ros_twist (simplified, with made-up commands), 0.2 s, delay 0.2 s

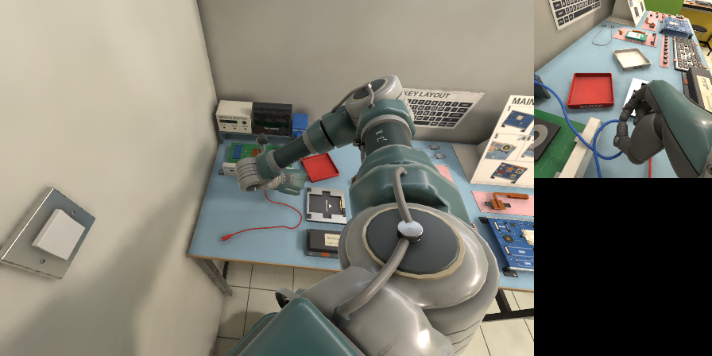R 382 -418 70, 30 -41 -86, -76 -65 5, 0, tips 18 38 107, 19 52 108, 7 44 65, -10 40 58, -21 41 53. Base. Head -42 55. Camera 106 -54 720, 42 -38 -82, -67 -74 0

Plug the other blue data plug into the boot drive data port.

twist: {linear: {x: 0.114, y: 0.005, z: 0.059}, angular: {x: 0.00, y: 0.00, z: 0.00}}
gripper: {position: 0.000}
thumb: {thumb_x: 0.000, thumb_y: 0.000, thumb_z: 0.000}
index: {index_x: 0.000, index_y: 0.000, index_z: 0.000}
middle: {middle_x: 0.000, middle_y: 0.000, middle_z: -0.005}
ring: {ring_x: -0.005, ring_y: 0.003, ring_z: 0.002}
little: {little_x: 0.000, little_y: 0.000, little_z: 0.000}
cmd_vel: {linear: {x: 0.000, y: 0.000}, angular: {z: 0.00}}
head: {pan: 0.00, tilt: 0.00}
